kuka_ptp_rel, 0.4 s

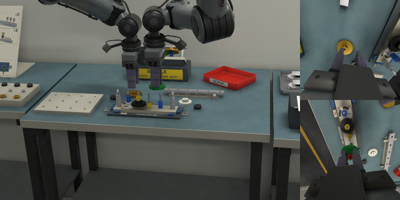R joints 8 5 -29 83 -73 -81 10, 350 -57 112, 0 0 -100, 100 0 0, 18. L joints 36 2 -51 41 -51 -53 -1, 481 56 56, 1 1 -100, -100 0 -1, 34. Torso joints 685. Base. Camera -1122 -388 693, 89 22 -39, 22 -98 -4

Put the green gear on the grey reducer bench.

R: PTP_REL {A1 -10.43, A2 2.12, A3 15.96, A4 8.72, A5 3.80, A6 -1.35, A7 -18.67}
R: GRIP(0.2)
L: PTP_REL {A1 -10.30, A2 3.19, A3 3.38, A4 22.77, A5 -13.73, A6 -12.33, A7 16.95}
